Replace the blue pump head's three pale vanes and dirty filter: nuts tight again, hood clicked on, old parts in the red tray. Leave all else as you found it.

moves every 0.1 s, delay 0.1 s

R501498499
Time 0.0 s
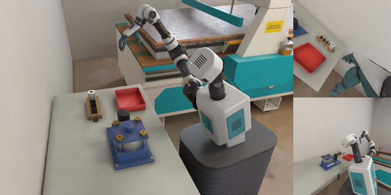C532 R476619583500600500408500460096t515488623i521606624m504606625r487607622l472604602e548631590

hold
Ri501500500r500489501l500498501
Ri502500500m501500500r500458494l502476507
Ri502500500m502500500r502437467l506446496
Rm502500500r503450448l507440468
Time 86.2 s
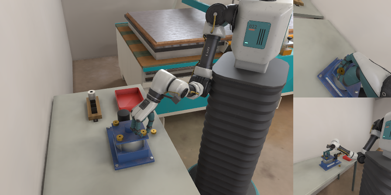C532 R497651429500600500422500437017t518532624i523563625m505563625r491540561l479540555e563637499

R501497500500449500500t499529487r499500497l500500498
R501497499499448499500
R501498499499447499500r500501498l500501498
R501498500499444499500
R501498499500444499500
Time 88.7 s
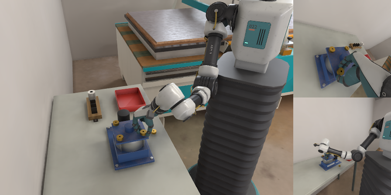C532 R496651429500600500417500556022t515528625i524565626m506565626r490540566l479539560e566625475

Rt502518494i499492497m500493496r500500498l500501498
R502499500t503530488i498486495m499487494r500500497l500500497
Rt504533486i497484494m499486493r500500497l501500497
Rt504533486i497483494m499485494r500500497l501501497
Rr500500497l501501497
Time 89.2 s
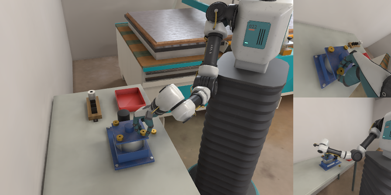C532 R497651429500600500418500557017t515531624i524563625m506562625r490540563l479539557e566625475

Rr500500497
R500498500r500500497l500500498
hold
Rt505532486m500487493r500501497l500501498
hold
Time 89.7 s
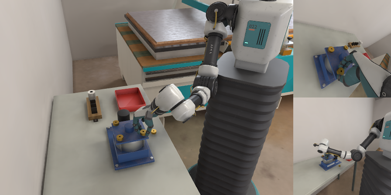C532 R497651429500600500418500557017t514531624i524563625m506562625r490540559l479540553e565625475

Rt505531487i497484494m500487494
R501498500500490500500
R501498500500468500500t505532486r499501499l500501499
R501498500499451500500
R501498500499445500500
R501498499500445500500
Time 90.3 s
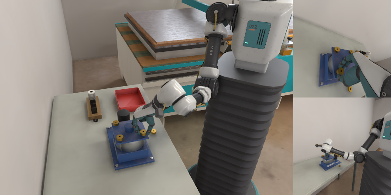C532 R497651429501600500402501520017t515531624i524563625m507562625r490542556l478542551e569631482

R501498499500443501500
R501498499499445501500
R501498499499447500500
R501498499500448500500t505531487r500501499
R502498499500450500500
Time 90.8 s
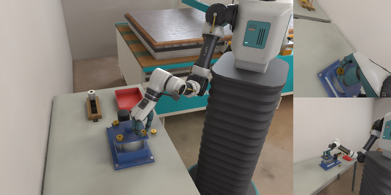C532 R496651429500600500432500426017t515531624i524563625m507562625r490542556l478542551e559636502

R502499499500450499500
R502499499500448499500
R502498499500446499500
R502498499500444499500
R502498500499448499500
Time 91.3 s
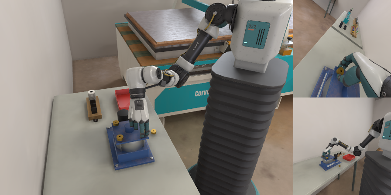C532 R496651429499600501522501403017t515531624i524563625m507562625r490543556l478542551e537628509

R503496500499467499500
R503494500
R503492500500498500500
R502490500
R502492500
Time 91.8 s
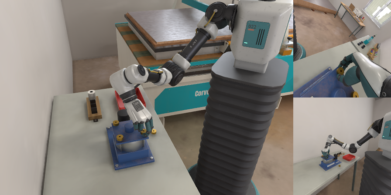C532 R496650429500600500567500426017t515530624i524563625m507562625r490543556l478542551e531620500

hold
hold
hold
hold
R501495501
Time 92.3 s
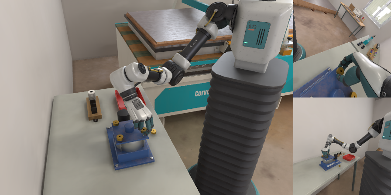C532 R496648429500600500567500426017t516531624i524563625m507562625r490543556l478542551e530620500

R503493501500501500500
R511493499500503500500
R520496496500507500500
R529503494500510500500t505530488m499488495
R534513494500513500500
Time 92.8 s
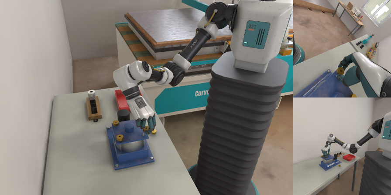C532 R500646428500600500563500422017t516531624i524563625m507562625r490543556l478542551e532622501

R536529493500517500500
R534543493500521500500
R527552495500521500500
R517553498500520501500
R509545499500517501500
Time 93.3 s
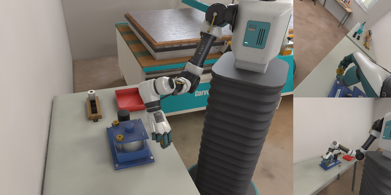C532 R517665425501600500534500406017t517530624i524564625m506561625r490543556l478542551e554636505

R504534500500512501500t502530488
R502523500500506500500
R501514500
R501506500
R501501500499500501500
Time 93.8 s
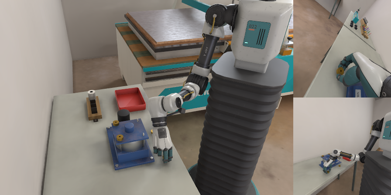C532 R519682425501600501516500401017t516531624i524563625m506562625r490543556l478542551e563639508

hold
hold
R501498500500501500500t502523492i498487496m499492497
Rt500508498i499496499m500497499
Rt500499500i500501500m500501500
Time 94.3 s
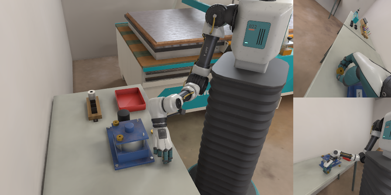C532 R519683425500600500515500401017t516530624i524564625m506562625r490543556l478542551e564639508

Rt500497500i500503500m500503500
Rt500496500i500505500m500505500
Rt500494500i499507500m500507500r500500503l500498504
Rt499495500i499504500r500499503l500499503
Rt499498500i500501500r500498507l501498505
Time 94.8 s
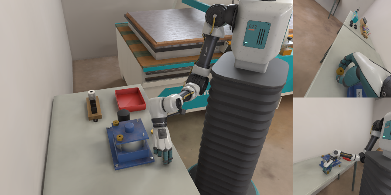C532 R519683425500600500515500401028t516525624i524569626m506568625r490543556l478541551e564639508

Ri500499500r500499503l501499503
Rr500500502
Rr500500502l500500502
hold
Rr500500502l500500502
Rr500500502l500500502
hold
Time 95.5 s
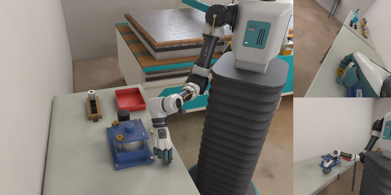C532 R519683424500600500515500401032t515523624i524570626m506571625r490541564l478539559e564639508

Rl501500501
R501492500r500499501
R501483500
R500472500500503500500
R500463500501506500500
R495456499501512500500
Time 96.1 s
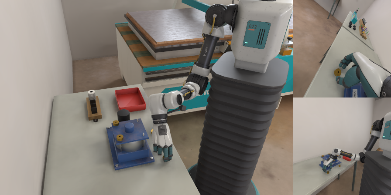C532 R519674425500600500512500401032t515523624i524570626m506571625r490540566l479539560e563639508

R488453499500519500500
R482459499500522500500
R480470499500521500500
R479478499500521500500
R480483499500520500500
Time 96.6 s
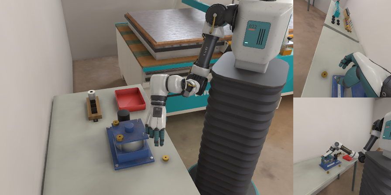C532 R512655424500600500481500402032t515523624i524570626m506571625r490540566l479539560e561638504

R481485499501520500500
R482486499501522501500
R481486499500524501500
R481486499500525501500
R479487499500527500500
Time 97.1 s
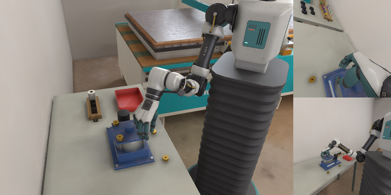C532 R501648424501600500443500418032t515523624i524570626m506571625r490540566l479539560e559635497

R479489499500529500500
R478491499501531501500
R477494499501533501500
R476497499500535501500
R476501499500537500500
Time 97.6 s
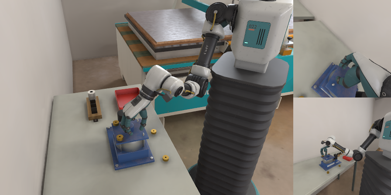C532 R488643423500600500408500461032t515523624i524570626m506571625r490540566l479539560e558630486

R477504499500539500500
R479506499500538501500
R483506499500533501500
R488504500500525501500
R494505501500515500500
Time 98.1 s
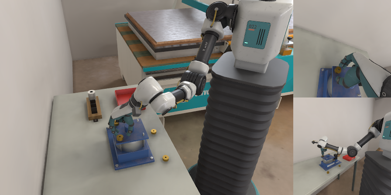C532 R475646422500600500404500527032t515523624i524570626m506571625r490540566l479539560e551619474

R499508501
R501509501500501500500
R502508500t500503500i500497500m500498500
R502505500t500505500i500494500m500490500
R502502500t500505500i500494500m500490500
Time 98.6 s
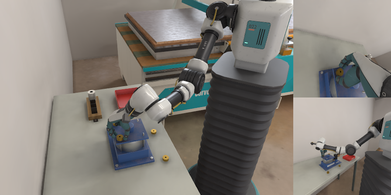C532 R473651422500600500408500540031t515524624i524570626m506570625r490540566l479539560e549616472

Rt500505500i500494500m500495500
Rt500501500i500497500
Rt501514496i499493498m500493497r500500499l500500499
Rt502525491i498489495m499487494r500500497l500500497
Rt502523492i498489496l501500497
Rt502523492i498488496m499487495r500500497
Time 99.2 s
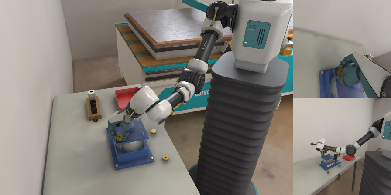C532 R473652422500600500408500540018t515530624i524563625m506563625r490540563l479539557e549616472

R501498500500493500500r500500497l501501498
R501498500500472500500i498487496l500500498
R501498500500453500500t503524492r500500497l500500498
R501498501500446500500t503527490i498486495m500486494l500500498
R501498501499444500500t503525491i498487496m500487495r500501497l500501498
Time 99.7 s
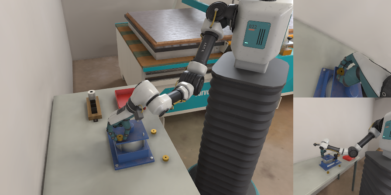C532 R473652422501600500400501493018t515530624i524563625m505562625r490540560l479539554e550623480

R501498500499444500500t502524491m500488495l500501498
R502498500500444501500t502528489i498486495m500487494r500501498l500501498
R502498500500444500500t502531487i498484494m500486493r500501499
R502498500500444500500t502533486i498483493m500485492l500501499
R502498500499446499500t502532486r499501499
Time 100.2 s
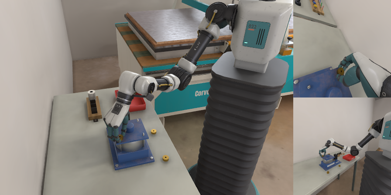C532 R473652422500600501456501410017t516530624i524563625m506561625r490541557l478541552e539626497

R502498500499449499500i497483494m500485493r499501499
R502498500499454499500i497484494r500501499
R502498500500459500500
R502498500500465500500t501521493i498489497m499490496r500501500
R503498500499481500500t500505499i499498499m499497499r499500500
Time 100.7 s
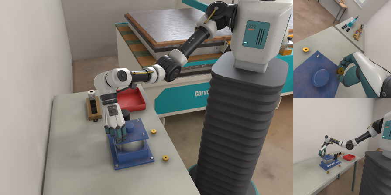C532 R473652422500600501539501408017t516530624i525562625m507561625r490542556l478542551e525611492

R502498500500500500500t500499500i500502500m500501500
R502498501500521500500t500497500i500504500m500504500r500499500
R502498501500535501500t500496500i500506500m500507500r500499501l500500501
R502499501500543501500t499497500m500507500r501498503l500499504
R502498500500547500500t499499500i499502500m500504500r500499506l500499503
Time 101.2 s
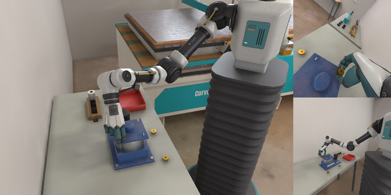C532 R473652422500600501515501401027t516525624i524568625m506567625r490541557l478541552e526614495

R502499500500551500500m500501500l501498505
R501498499500553500500r500500503l500500503
R501498499500555501500r500500502l500500502
R501499500500556501500r500500502l500500502
R502499500501556501500r500500502
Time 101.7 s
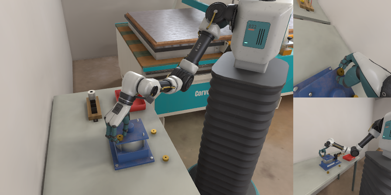C532 R473652422501600500426500433030t515524624i524569625m506569625r490540563l478540557e541627496

R502498500501556500500r500500502
R501498500501556500500r500500502l501500501
R501498500501556500500
R501498500502553501500t500505500i500495500m500495500l501499501
R502497500502546501500
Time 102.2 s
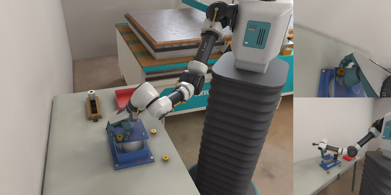C532 R473652422501600499404501529029t515524624i524568625m506569625r490540566l479540559e550621477

R502497500501541500500t500505500i500495500m500495500
R502497501500530500500t500505500i500495500m500499500
R502497502500515500500t500502500i500499500
R502498501500495500500t501512496i499495498m500493497r500500499l500500499
R502498501500476500500t502523491i498490496m499487494r500500497l500500497
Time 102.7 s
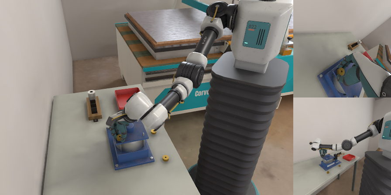C532 R473652422500600500431500573020t515529625i524563626m506566626r490540566l479539560e545604464

R502498501500465500500t502523491i498489496l501500497
R502498502500457500500t501522492i498488496m500487495r500500497
R501497501500450500500t500524491i498487496m500486495r500500497l501501497
R501497501500445500500t500528489i498485495m500485494
R501498501500445501500t500531486i498484494m499484493r500500497l500500498
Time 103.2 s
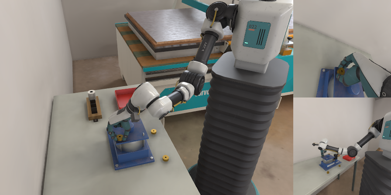C532 R474652422501600500400501506017t517531624i523562625m506564625r490540562l479539555e550621477

R501498501499444501500r500500497l500500498
R501497501499443500500l500500498
R500497501500443500500r500501498l500501498
R500498500500443500500
R500497500499445500500
